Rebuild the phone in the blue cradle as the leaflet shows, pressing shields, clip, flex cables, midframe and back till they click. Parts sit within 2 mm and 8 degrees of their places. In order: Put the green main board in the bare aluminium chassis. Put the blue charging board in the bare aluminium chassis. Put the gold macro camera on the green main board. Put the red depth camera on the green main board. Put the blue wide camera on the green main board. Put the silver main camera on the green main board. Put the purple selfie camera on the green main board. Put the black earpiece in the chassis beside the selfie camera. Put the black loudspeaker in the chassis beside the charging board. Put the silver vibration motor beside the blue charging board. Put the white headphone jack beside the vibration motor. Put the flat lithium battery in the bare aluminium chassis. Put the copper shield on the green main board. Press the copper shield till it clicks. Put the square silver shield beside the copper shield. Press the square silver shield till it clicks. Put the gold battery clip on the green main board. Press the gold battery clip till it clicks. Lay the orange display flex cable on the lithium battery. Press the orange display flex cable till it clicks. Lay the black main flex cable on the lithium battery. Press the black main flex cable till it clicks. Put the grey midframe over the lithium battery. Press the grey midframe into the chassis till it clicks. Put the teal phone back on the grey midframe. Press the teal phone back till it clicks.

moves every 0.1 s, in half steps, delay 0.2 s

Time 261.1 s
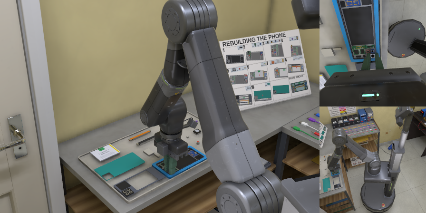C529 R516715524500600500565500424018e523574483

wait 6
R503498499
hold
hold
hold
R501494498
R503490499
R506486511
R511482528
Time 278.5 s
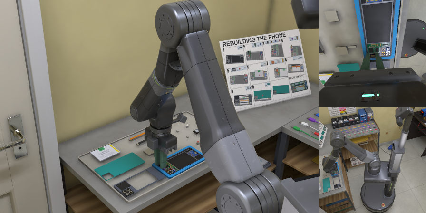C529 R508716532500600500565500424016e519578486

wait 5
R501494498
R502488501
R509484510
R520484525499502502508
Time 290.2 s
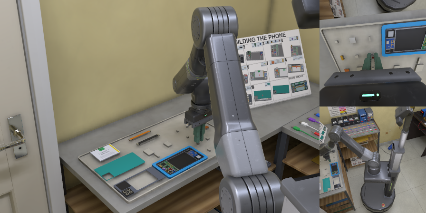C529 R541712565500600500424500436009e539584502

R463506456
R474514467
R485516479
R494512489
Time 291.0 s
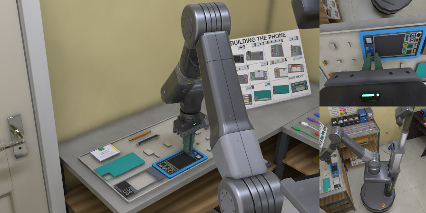C529 R532714554500600500424500435009e534582498

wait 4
R498504499
R498508499502500501500
R499508497
R501504498500500500506
hold
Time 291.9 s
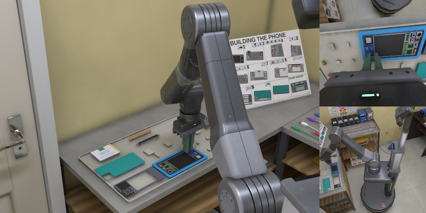C529 R532715554500600500424500435009e534582499

hold
hold
hold
hold
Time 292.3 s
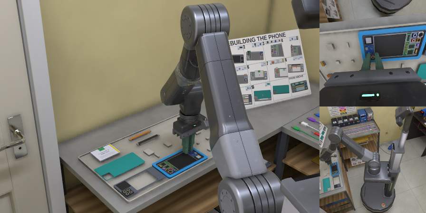C529 R532716554500600500424500435015e534583499

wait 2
R501494498
R500488500
R501482509
R501480524500500500505
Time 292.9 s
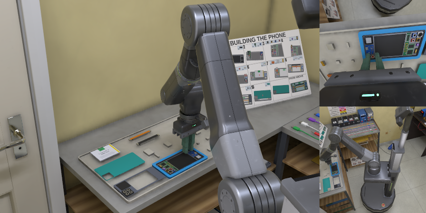C529 R532715554500600500424500435015e534582499

R505484549
R505488571
R505492581
R505496586
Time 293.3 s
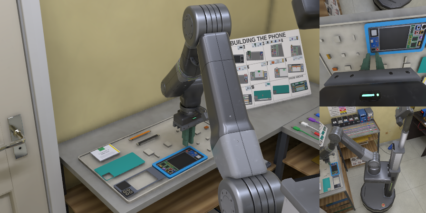C529 R533712565500600500424500435020e535585502

R505498586
R505500586
R505502581
R505502575
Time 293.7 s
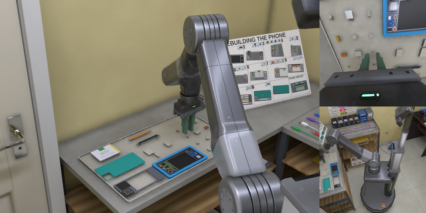C529 R533711581500600499424500435020e536592509

R504504555
R502506533
R501504513
hold
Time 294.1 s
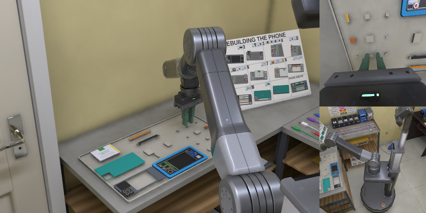C529 R534713597500600499424500435020e536605518

hold
hold
R498498499
hold
hold
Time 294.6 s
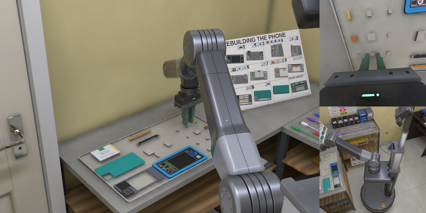C529 R534713597500600500424500435020e536605518

hold
R499506497
R498512499
R498512499
hold
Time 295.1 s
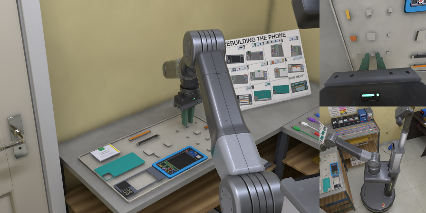C529 R534714597500600500424500435020e536605518

R501500498
R501500498500500500490
hold
hold
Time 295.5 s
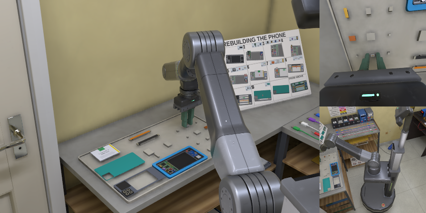C529 R534715597500600500424500435020e536607519

hold
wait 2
R499492497
R500486496
R499482485
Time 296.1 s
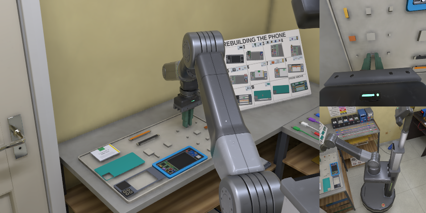C529 R534715597500600500424500435011e536606519

R500480468
R500482438
R500486412
R498492399
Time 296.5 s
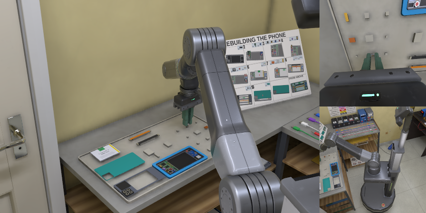C529 R534712593500600500424500435011e536599514

R498498394
R499504397
R499508403
R500514429
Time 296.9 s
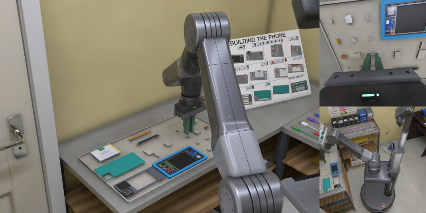C529 R534711571500600500424500435011e536586503

R499516457
R500512478
hold
hold
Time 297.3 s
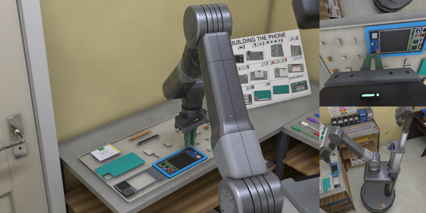C529 R534714558500600500424500435011e535583500

hold
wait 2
R500502500
R500504500
R501504498
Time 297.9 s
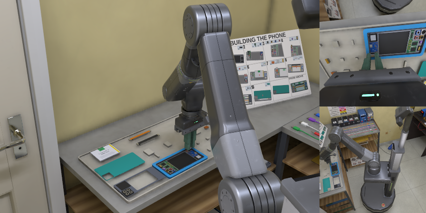C529 R534714557500600500424500435011e535583500

R501504498502500501506
hold
hold
hold
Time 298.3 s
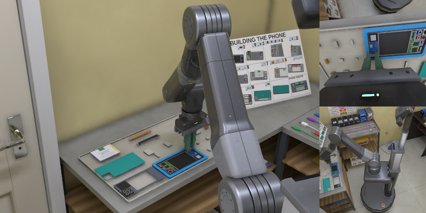C529 R534715557500600500424500435013e535583500

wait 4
R501494498
R499488497
R486484497
R469482497500500500540
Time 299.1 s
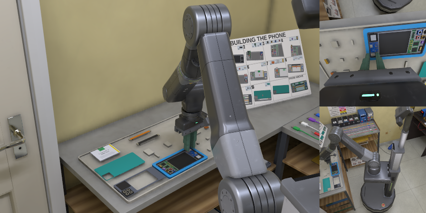C529 R534714557500600500424500435017e535583500

R440484494500500500540
R416488491500500500540
R399494489500502500540
R397498490500502500540
